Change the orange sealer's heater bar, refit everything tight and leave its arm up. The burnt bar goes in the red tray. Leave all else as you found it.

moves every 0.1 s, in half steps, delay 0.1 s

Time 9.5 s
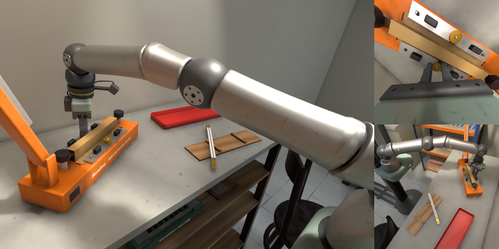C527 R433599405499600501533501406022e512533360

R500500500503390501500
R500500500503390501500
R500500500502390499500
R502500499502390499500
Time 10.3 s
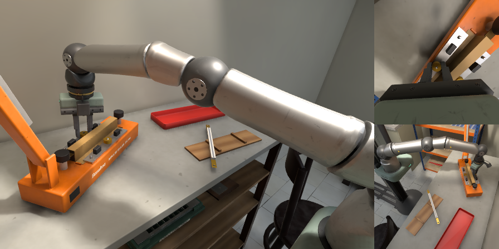C527 R433599405498600501584501554022e514533362

R503498501502390499500
R503498501503390498500
R503498501503390498500
R503498501503390498500
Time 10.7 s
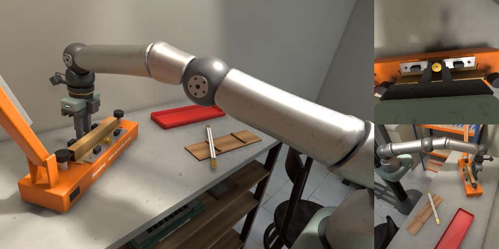C527 R433599405498600500516500599022e514533364

R504498502504390499500
R504498502504390499500
R504498502503390498500
R504498502503390498500
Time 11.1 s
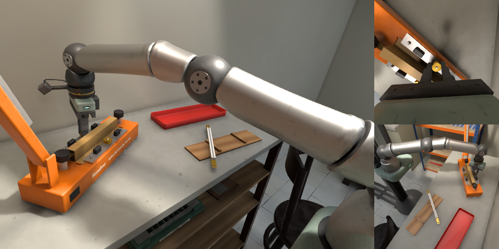C527 R433599405498600500437499577022e515533365

R502498503504390499500
R502498503503392501500
R502498503503390501500
R502498503503398501500
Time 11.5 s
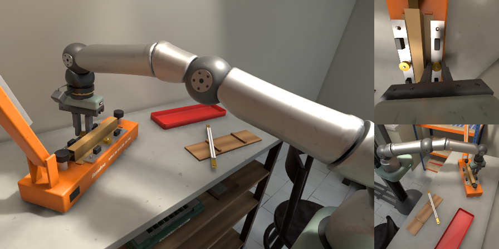C527 R433599405498600500400498504022e515533366

R502498503503438501500
R502498503503486501510
R502498503500544500506
R498498501498590501500
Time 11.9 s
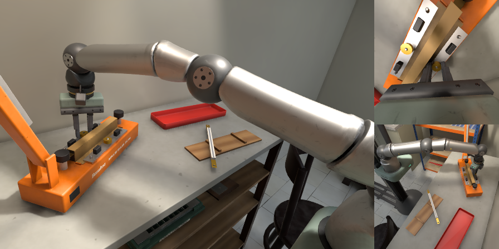C527 R433599405498600501409499458032e516532367

R499502498500608500500
R500500500500610500500
R500500500498610501500
R500500500498610501500
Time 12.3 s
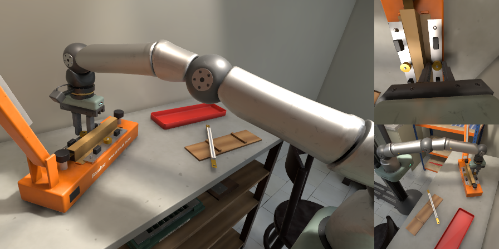C527 R433598405499600501405498532028e515533365

R500500500498610501500
R499500498498610501500
R500500500498610501500
R500500500498608501500
